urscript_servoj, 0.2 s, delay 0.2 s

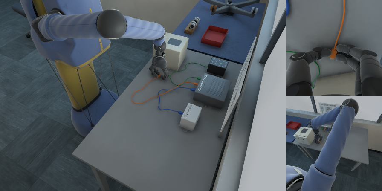R joints 111 5 -119 110 -55 11 22, 619 142 2, -1 5 -100, -99 15 2, 12, tips 0 -20 158, 15 15 159, -15 14 160. Torso joints 580. Base. Camera 1153 -809 976, -39 55 -73, 82 57 -1
servoj([1.9389, 0.0855, -2.0693, 1.9167, -0.9650, 0.1887, 0.3784])
rq_move(235)
set_thumb([0.000, -0.020, 0.158])
set_index([0.015, 0.015, 0.159])
set_middle([-0.015, 0.014, 0.160])
set_torso([0.580])
set_base([0.000, 0.000, 0.0000])

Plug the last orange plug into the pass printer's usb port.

servoj([1.9322, 0.0860, -2.0732, 1.9151, -0.9610, 0.1863, 0.3740])
rq_move(233)
set_thumb([0.000, -0.022, 0.159])
set_index([0.015, 0.011, 0.160])
set_middle([-0.015, 0.016, 0.160])
set_base([0.000, 0.000, -0.0002])
